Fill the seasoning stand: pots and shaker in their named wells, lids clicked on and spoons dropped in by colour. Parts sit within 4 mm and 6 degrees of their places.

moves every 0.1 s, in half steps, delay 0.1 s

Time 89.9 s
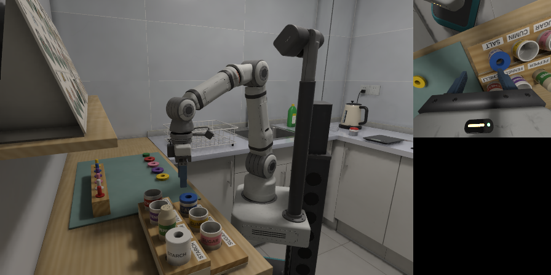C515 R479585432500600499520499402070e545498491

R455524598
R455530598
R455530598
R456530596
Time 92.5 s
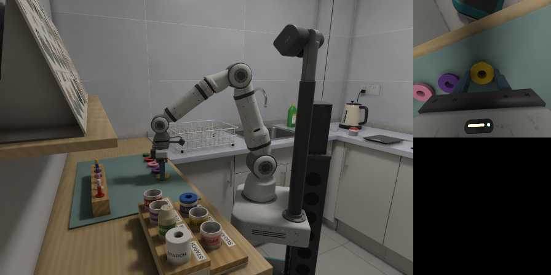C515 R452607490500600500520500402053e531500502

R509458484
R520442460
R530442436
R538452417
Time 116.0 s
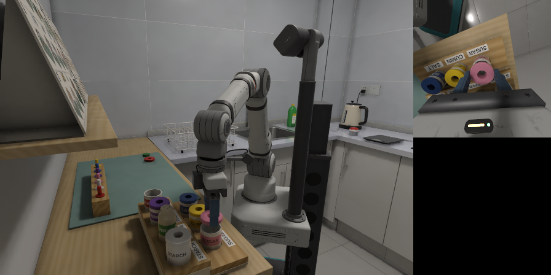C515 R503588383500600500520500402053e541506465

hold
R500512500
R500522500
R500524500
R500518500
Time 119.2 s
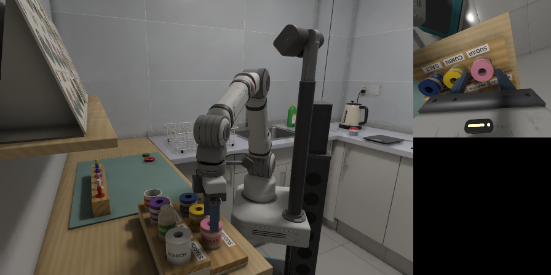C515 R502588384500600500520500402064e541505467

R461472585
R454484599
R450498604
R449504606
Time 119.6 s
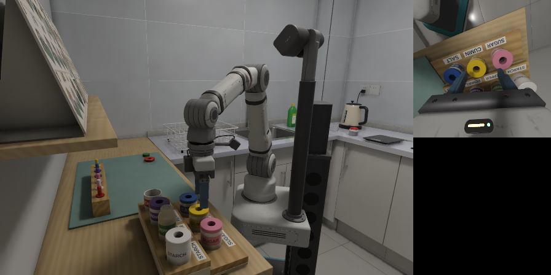C515 R494583402500600499520499402070e543500480

R450510604
R450510604
R451512607
R451512607
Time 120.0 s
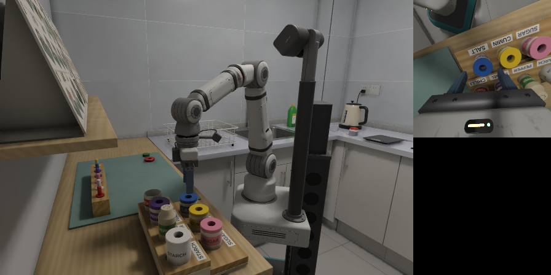C515 R483585424500600499520499402070e544498490

R451512607
R449512606
R449512606
R449512606
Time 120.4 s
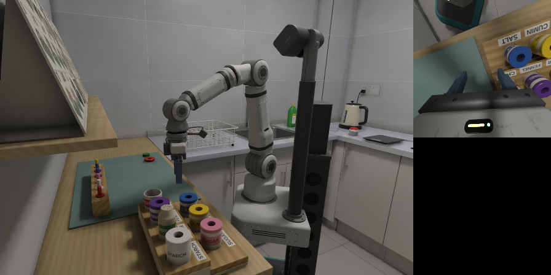C515 R473587446500600499520499402070e545497496

R449510606
R449510606
R449512606
R449512606
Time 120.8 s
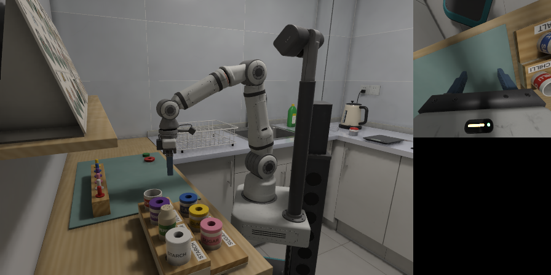C515 R462590468500600499520499402070e543497500

R447512605
R447512605
R449512606
R448512607
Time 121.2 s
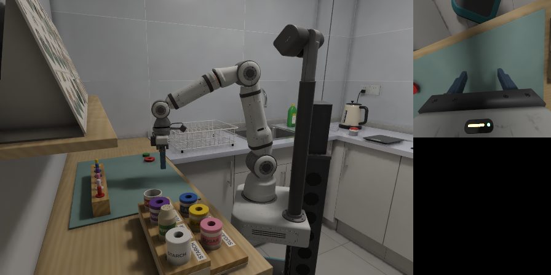C515 R452592490500600499520499402070e536498503

R448512607
R449512606
R449512606
R449512606
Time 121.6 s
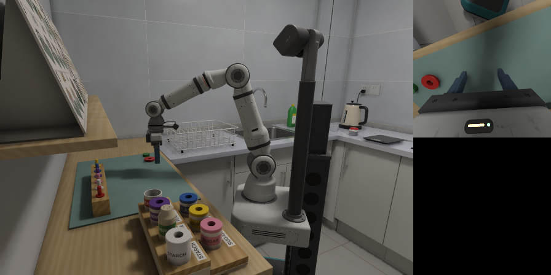C515 R442595512500600499520499402070e526501509

R448514607
R449514606
R449518603
R453520596
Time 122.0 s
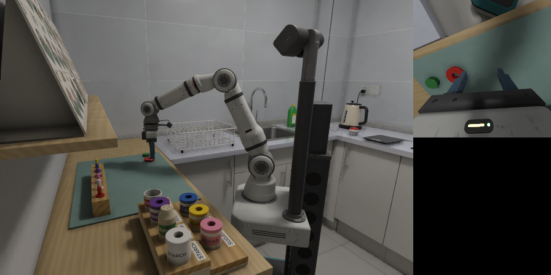C515 R432597531501600499520499402070e517505515

R466522574
R477522547
R490514522
hold
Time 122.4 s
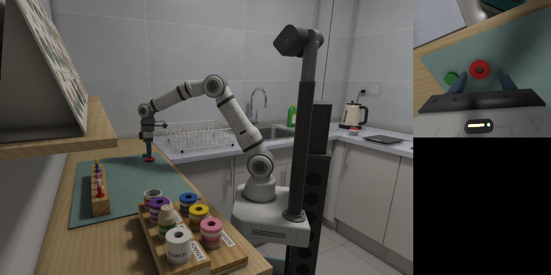C515 R424602547501600499520499402070e508512523

R500500500502500501500
hold
R498502499
R499514497
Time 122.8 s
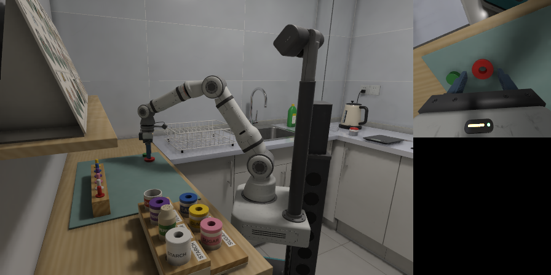C515 R424602548500600500520500402070e508512522

R501528496500500500475
R501528496
R501518498
R500508500
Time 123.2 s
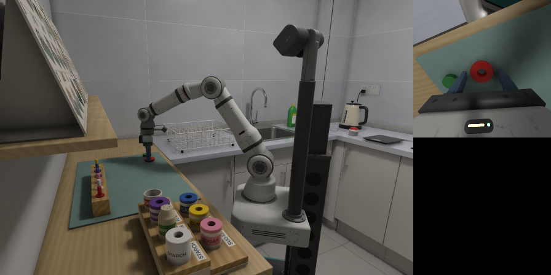C515 R424607547500600500520500402068e507513523

hold
hold
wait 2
R503484492
R506470480
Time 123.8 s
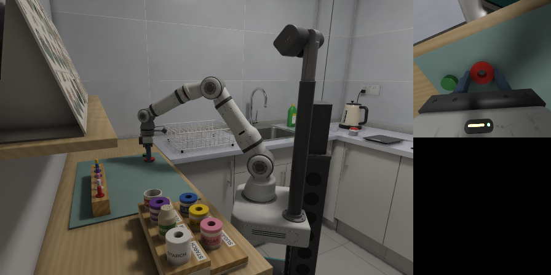C515 R424608547500600500520500402053e507513522

R515462447
R521466417500500500490
R525468396
R530472389
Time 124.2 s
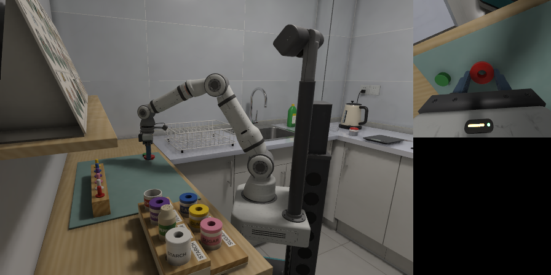C515 R426601537500600500520500402053e511509518

R531476388498500499500
R529476387
R529476387
R529476387
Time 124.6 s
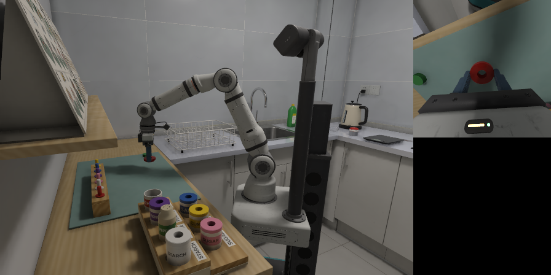C515 R433595511500600500520500402053e522503507

R528476388
R530478389
R530476389
R529476387
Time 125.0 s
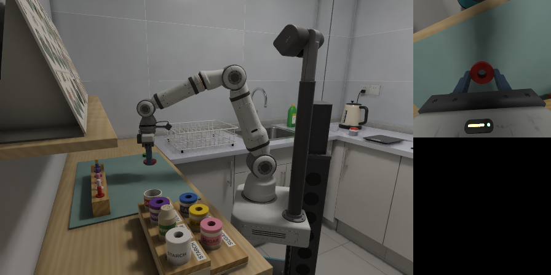C515 R440591488500600501520501402053e527501500

R527476387
R528476388
R530476389
R531476388
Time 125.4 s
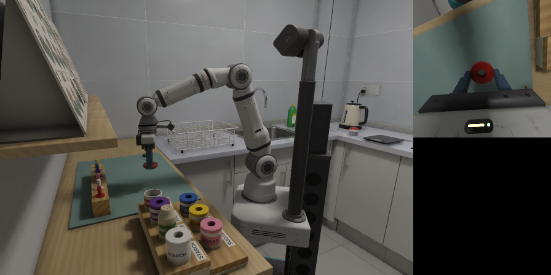C515 R446585465500600501520501402053e530501494

R529478387
R528478388
R528480388
R528482388498500499500
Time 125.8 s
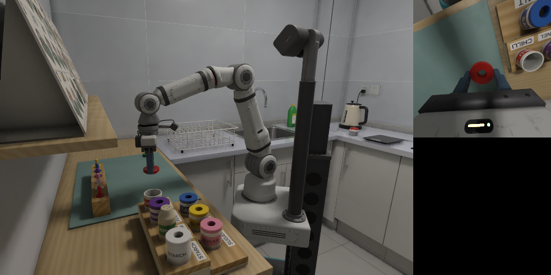C515 R451581444500600501520501402053e530502489

R527490390
R526498399
R520510424
R512520455
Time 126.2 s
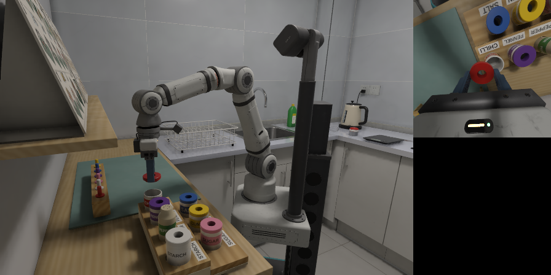C515 R458579419500600501520500402053e528505478

R505516482
hold
hold
hold
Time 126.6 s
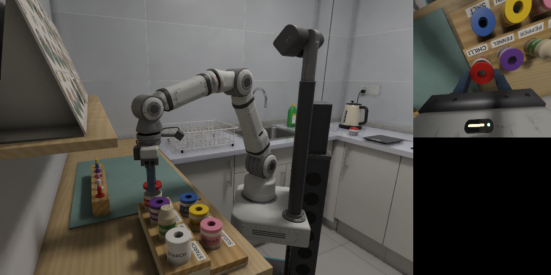C515 R459582415500600500520500402053e527506476

R499510502
R499520502
R497522501
R498518499
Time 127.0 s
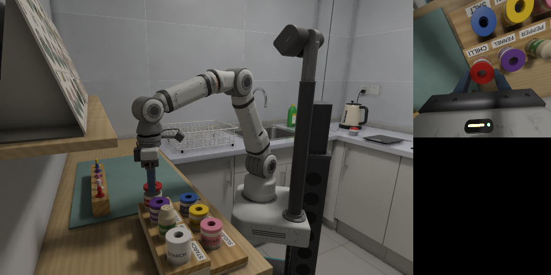C515 R459585416500600500520500402053e527506476

R500516500
R502516501
R500520500
R500526500
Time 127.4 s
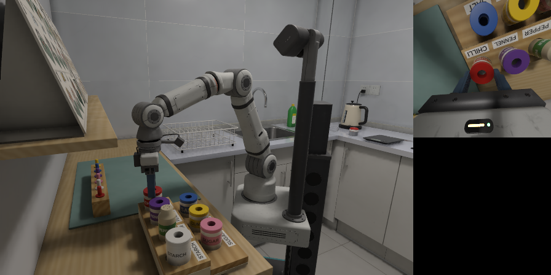C515 R459587415500600500520500402053e526506476

R500528500
R500524500
R500512500
R500498500
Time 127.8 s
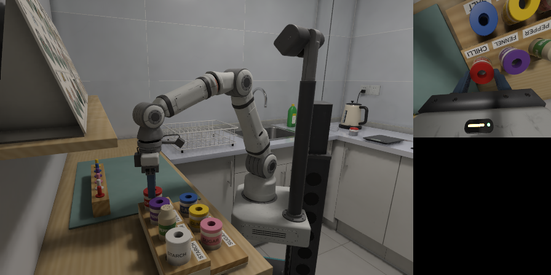C515 R459587415500600500520500402053e526506476

R500488500
R500478500
hold
R500492500
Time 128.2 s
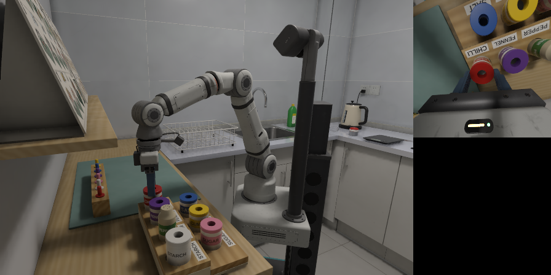C515 R459585415500600500520500402053e527506476

R500498500
hold
R500500500
R500508500
R500516500500500500511
